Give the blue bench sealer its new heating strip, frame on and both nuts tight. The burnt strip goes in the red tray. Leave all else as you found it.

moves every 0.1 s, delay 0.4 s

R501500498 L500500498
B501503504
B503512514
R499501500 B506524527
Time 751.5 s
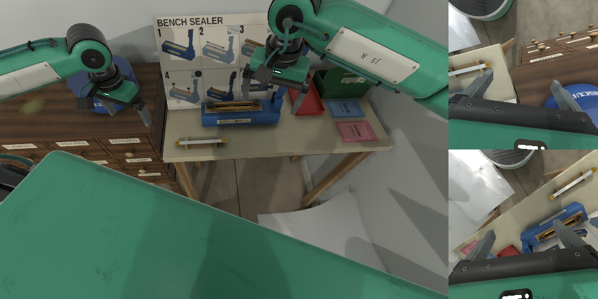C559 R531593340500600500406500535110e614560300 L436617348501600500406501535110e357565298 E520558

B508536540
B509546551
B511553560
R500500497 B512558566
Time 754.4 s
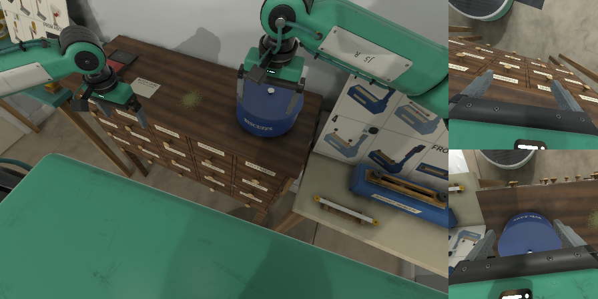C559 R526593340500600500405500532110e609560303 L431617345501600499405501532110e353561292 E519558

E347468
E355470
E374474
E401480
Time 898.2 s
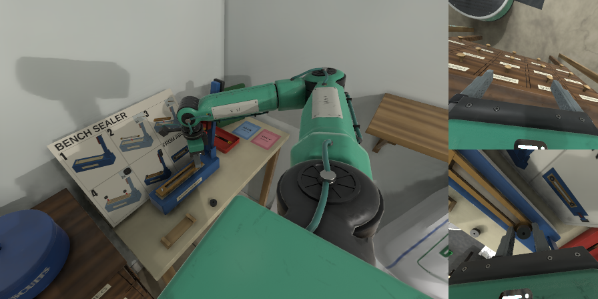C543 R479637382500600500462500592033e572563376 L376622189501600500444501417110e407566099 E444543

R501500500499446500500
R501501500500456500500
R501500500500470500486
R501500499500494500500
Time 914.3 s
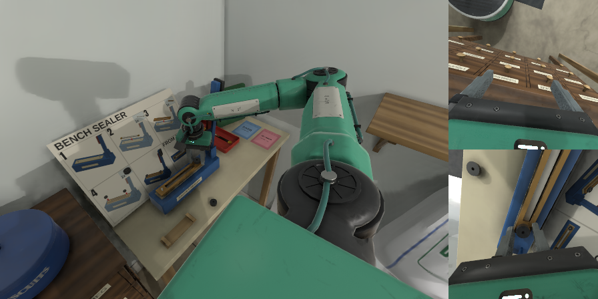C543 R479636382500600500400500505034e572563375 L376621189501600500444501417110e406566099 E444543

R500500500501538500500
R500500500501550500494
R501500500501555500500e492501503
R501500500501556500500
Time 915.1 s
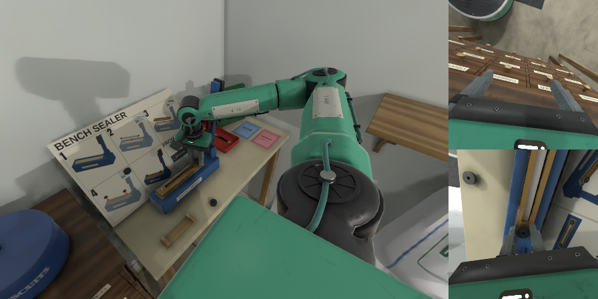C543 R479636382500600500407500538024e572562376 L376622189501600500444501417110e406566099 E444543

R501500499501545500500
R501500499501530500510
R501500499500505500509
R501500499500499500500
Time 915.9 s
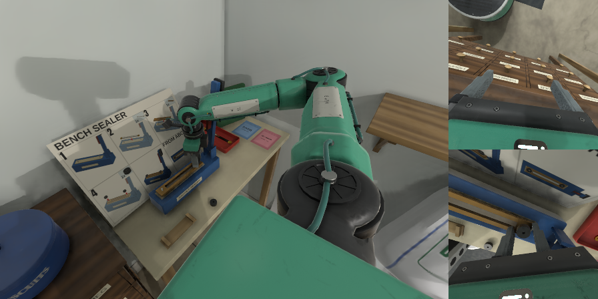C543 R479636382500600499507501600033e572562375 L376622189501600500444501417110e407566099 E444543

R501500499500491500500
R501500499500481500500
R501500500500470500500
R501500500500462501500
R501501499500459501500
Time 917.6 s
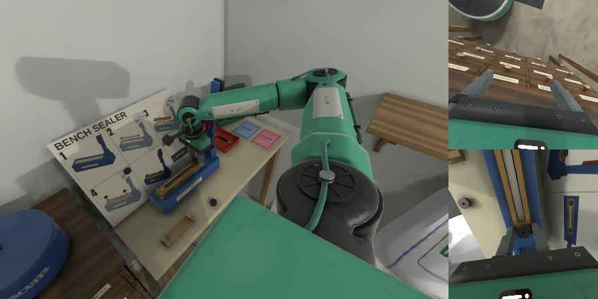C543 R479636382500600500423500564025e572563375 L376621189501600500444501417110e407566099 E444543

R501500499500514500500
R501500499500518500500e492500503
R501500499500519500500
R501500499500518500500
R501500499500518500500
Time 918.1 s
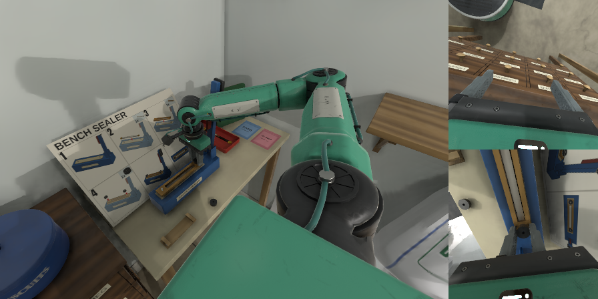C543 R479636382500600500426500567024e572563375 L376621189501600500444501417110e407566099 E444543

R501500499500518500500
R501500499500518500500
R501500499500519500500
R501500499500518500500
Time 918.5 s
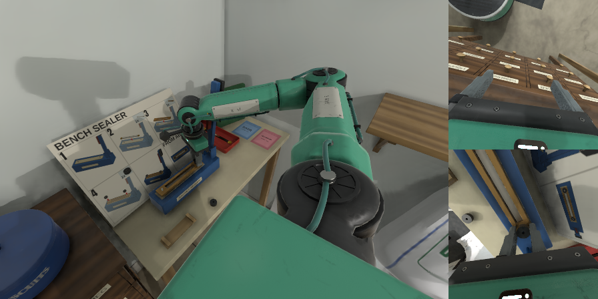C543 R479636382500600500446500584024e572563375 L376622189501600500444501417110e407566099 E444543

R501500499500511500500
hold
hold
R501500499500507500500
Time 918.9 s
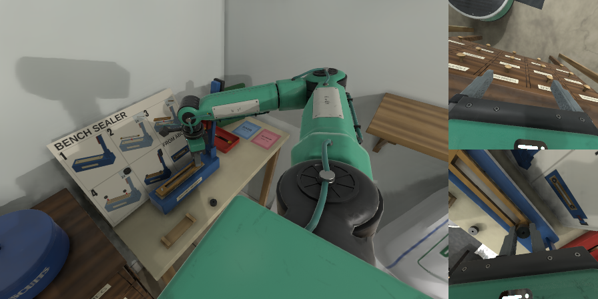C543 R479636382499600500470500595024e572563375 L376622189501600500444501417110e407566099 E444543

R501500499500514500500
R501500499500517500500
R501500499500516499500
R501500499500510499500
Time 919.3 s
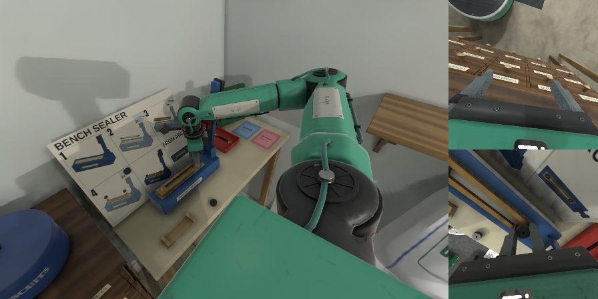C543 R479636382499600500479500598024e572563375 L376622189501600500444501417110e407566099 E444543

R501500499500504500500
hold
hold
R501500499500501500515
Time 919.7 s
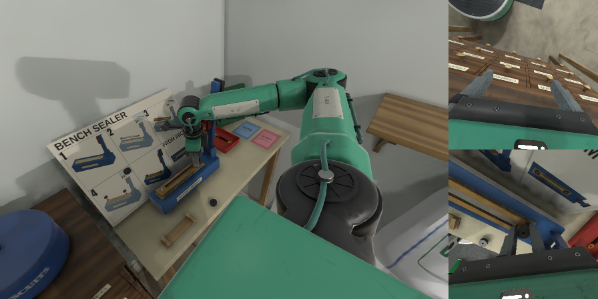C543 R479636382500600500499500600024e572563375 L376622189501600500444501417110e407566099 E444543

hold
hold
hold
hold
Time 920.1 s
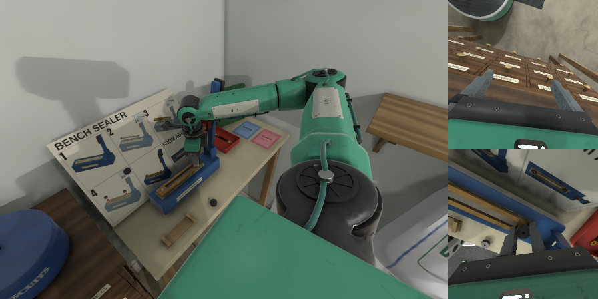C543 R479636382500600500502500600023e572563375 L376622189501600500444501417110e407566099 E444543

hold
R501492499
R502485498500498500500
R505485491500489500500
R509489484500479500500
R512494477500469500500
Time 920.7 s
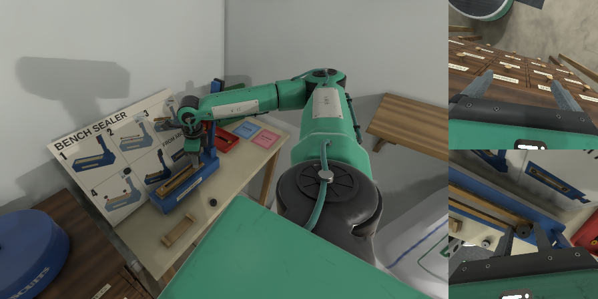C543 R479636382500600500503500600038e572563375 L376622189501600500444501417110e407566099 E444543

R514498473500463500500
R515500471500461500500
R515500471499461500503
R515500471499461500500
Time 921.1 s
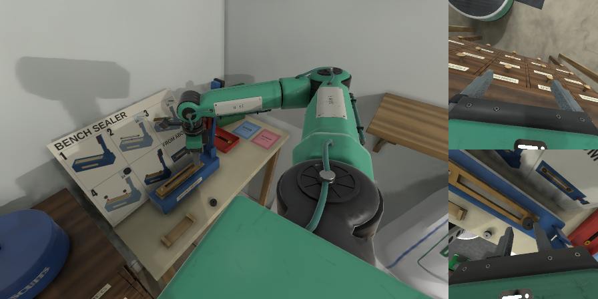C543 R481630378500600500487500599038e575562374 L376622189501600500444501417110e407566099 E444543

R515500471499461500500
R515500471499461500500
R514502472499462500500
R512509477500464500500
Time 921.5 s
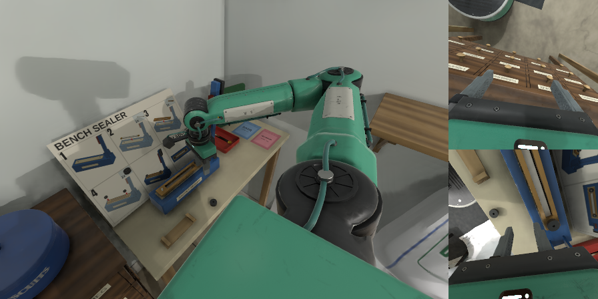C543 R486630366500600500435500576042e580561372 L376622189501600500444501417110e406566099 E444543

R509517483500467500500
R506521491499476500500
R502520497499487500500
R501517499500494500500
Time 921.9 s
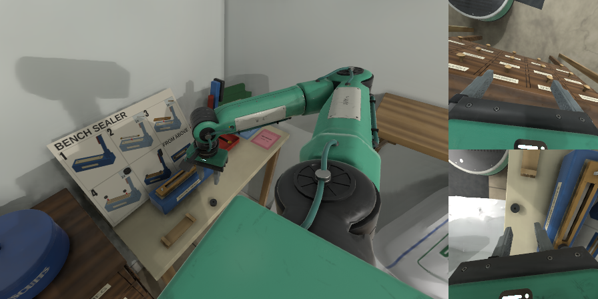C543 R492630354500600500404500528041e584560370 L376622189501600500444501417110e406567099 E444543

R501513499e490503506
R501507499e491500506
R501502500e492500504
Re494502503
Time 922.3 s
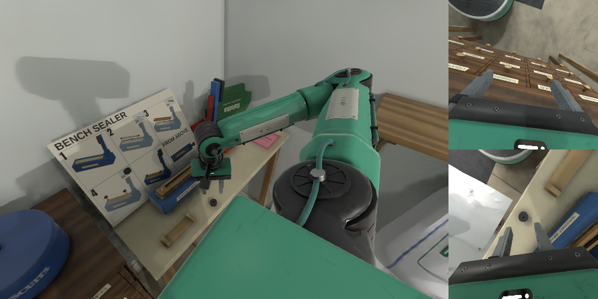C543 R495638350500600500400500491041e584561370 L376622189501600500444501417110e406567099 E444543

hold
R501502499
R501507499
R501513500
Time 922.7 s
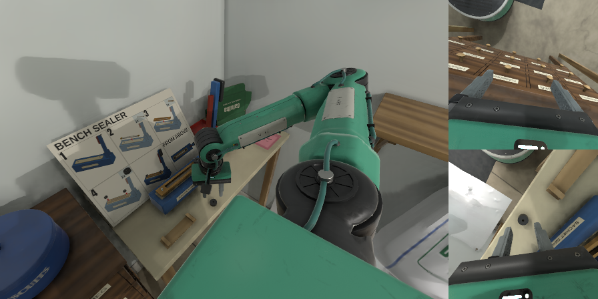C543 R495641350500600500401500489041e583561371 L376622189501600500444501417110e406567099 E444543

R501519500
R501523499
R501520499
R501515499
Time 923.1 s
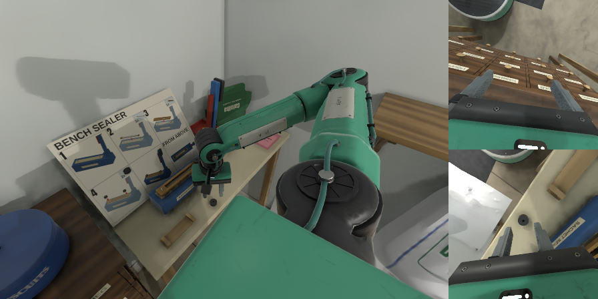C543 R495642350500600500401500489041e583561371 L376621189501600500444501417110e406566099 E444543

R501511499
R501508500
hold
hold
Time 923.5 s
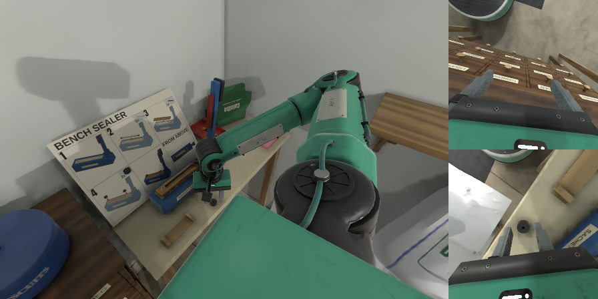C543 R495651349500600500401500490041e580563372 L376621189501600500444501417110e406566099 E444543

R501501499500500500478
hold
hold
hold
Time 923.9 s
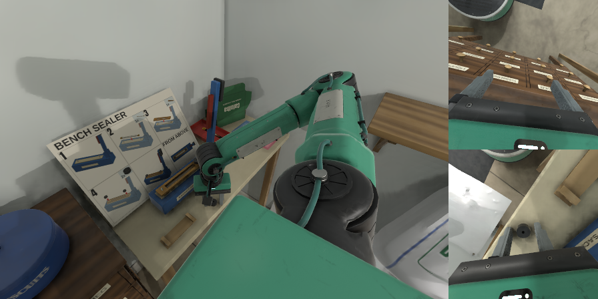C543 R495654350500600500401500490041e579564372 L376621189501600500444501417110e406566099 E444543

hold
R501500500500500500494
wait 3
R501492499
R501482499
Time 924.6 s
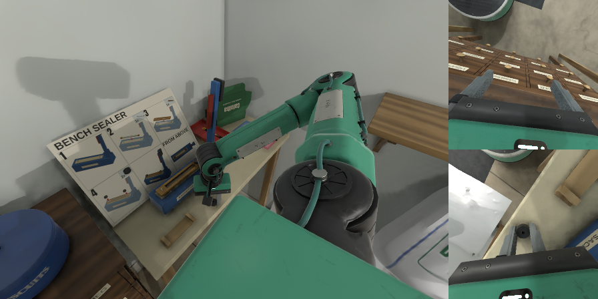C543 R495654350500600500401500490024e579564372 L376621189501600500444501417110e406566099 E444543

R501471499500497500500
R500462500500495500500
R500456500500493500500
R498453500500490500500
R488456500500481500500
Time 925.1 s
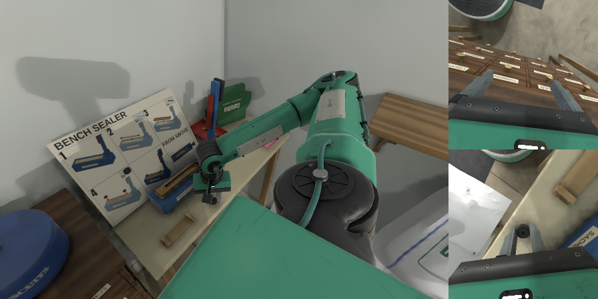C543 R495650349500600500401500490024e581563372 L376621189501600500444501417110e407566099 E444543

R476463500500471500500
R466478501500464500500
R460492501500461499500e448502522
R458499501500459500500e446502519
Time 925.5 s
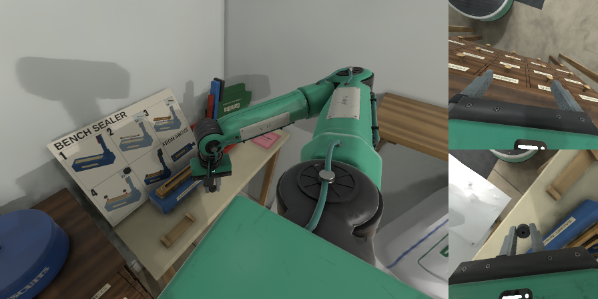C543 R494632350500600500402500479024e585560370 L376621189501600500444501417110e406566099 E444543

R458500501500459501500
R459500500500460500500
R460500500500460500500 L502500497
R464501500500465501500
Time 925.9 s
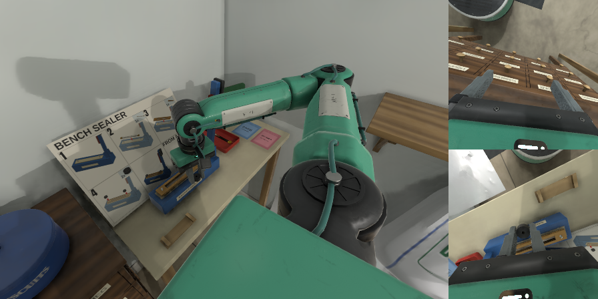C543 R481621350500600500425500434024e571560376 L376621189501600500444501417110e406567099 E444543

R472502500500472501500
R484505500500483501500
R494508500500492500500
R499507500
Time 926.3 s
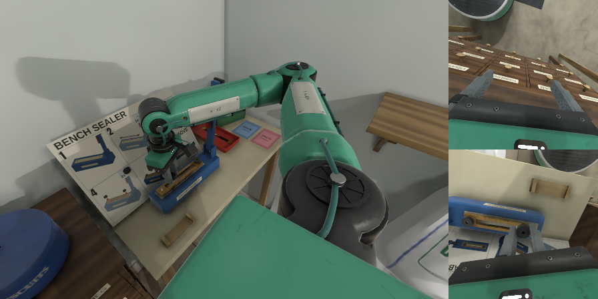C543 R465621350501600500469500405024e551561381 L376621189501600500444501417110e406566099 E444543

hold
hold
hold
R502506500
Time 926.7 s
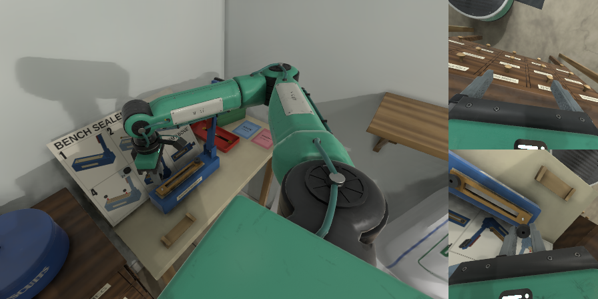C543 R454623351500600500505500400024e543562382 L376621189501600500444501417110e407566099 E444543

R502513500
R501516499
R501516499
R501514499
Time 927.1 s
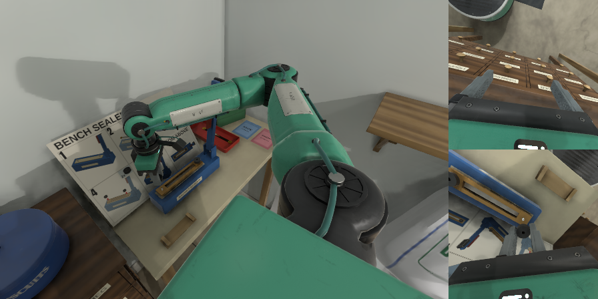C543 R454624351500600500505500400024e543563382 L376621189501600500444501417110e407566099 E444543

R501510500
R501506500
hold
hold
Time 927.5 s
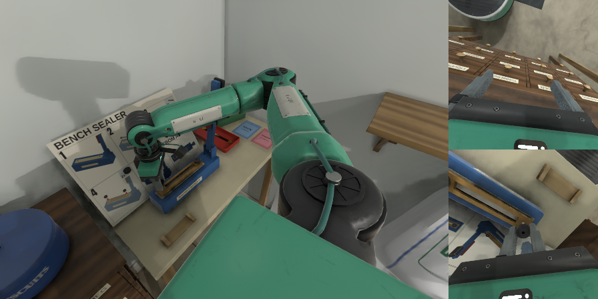C543 R454630351500600500505500400024e542565382 L376621189501600500444501417110e407567099 E444543

hold
R501501499
R501503499
R501504500
R501505500
R501505499
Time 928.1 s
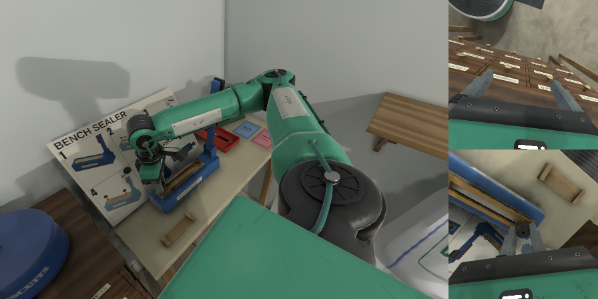C543 R454632351500600500505500400024e542566381 L376621189501600500444501417110e407567099 E444543

R501505499
R501504500
hold
hold
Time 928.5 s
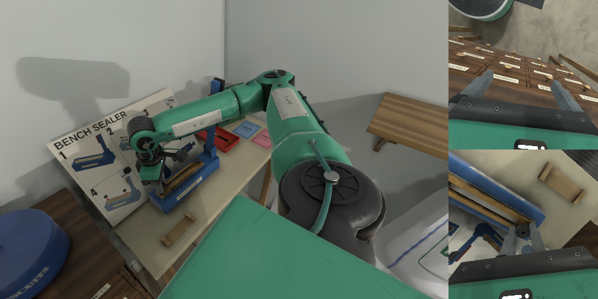C543 R454634351500600500505500400024e542567381 L376621189501600500444501417110e407567099 E444543

hold
R501502499500511500500
R501502499500525500500e494501500
R501502499500539501500
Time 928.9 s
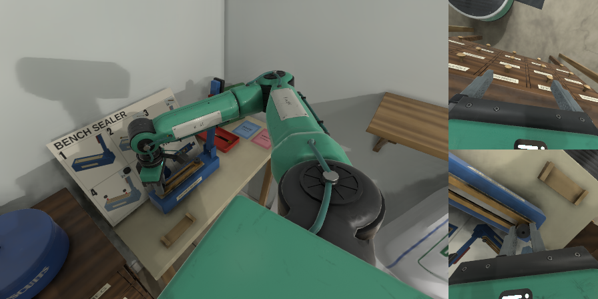C543 R454635351500600500505500400024e542567382 L376621189501600500444501417110e406567099 E444543

R501502499501550500500
R501502499500556500500
R501502499500556500500e495503500
R501502499500557500500
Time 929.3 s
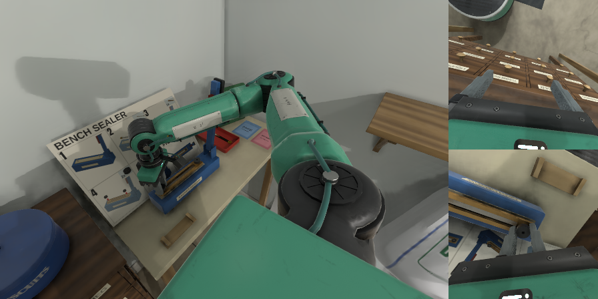C543 R454635351500600500480500402024e542567381 L376621189501600500444501417110e407567099 E444543

R501502499501557500500
R501502499501556500500
R501502499500556500500
R501502499500557500500e495504500
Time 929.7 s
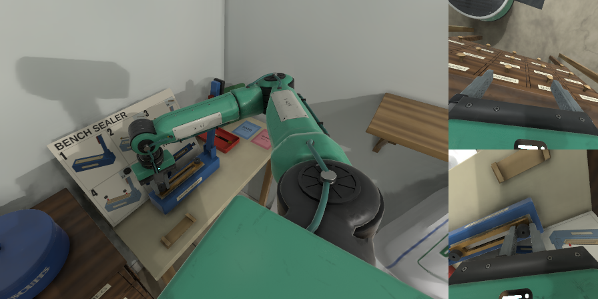C543 R454636351500600500415500447024e542569381 L376622189501600500444501417110e407567099 E444543

R501502499501557500500
R501502499501557500500
R501502499500556500500
R501502499500556501500e494504499
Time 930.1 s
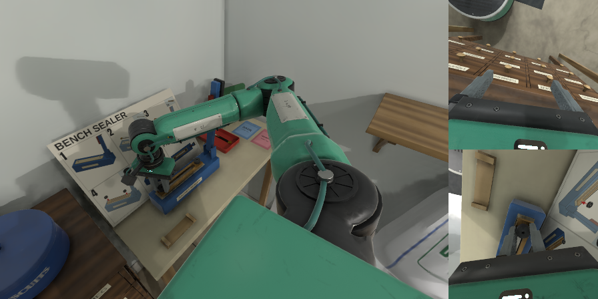C543 R454636351500600500404500527024e543570381 L376622189501600500444501417110e407567099 E444543

R501501499501556500500
R501501499501557500500
R501501499501556500500
R501501499501556500500
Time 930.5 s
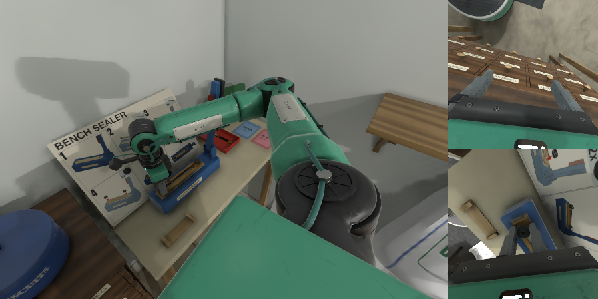C543 R454636351500600500456500590024e543571381 L376621189501600500444501417110e407567099 E444543

R501501499501556500500e495504500
R501501499501556500500
R501501500501554500500
R501501500501544500500
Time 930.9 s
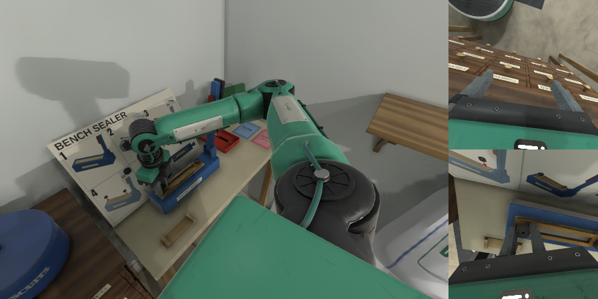C543 R454636351500600500538500593024e543573381 L376622189501600500444501417110e407567099 E444543

R501501500500531500510
R501501499500506500509
R501501499500482500500e493497501
R501500500500462500500
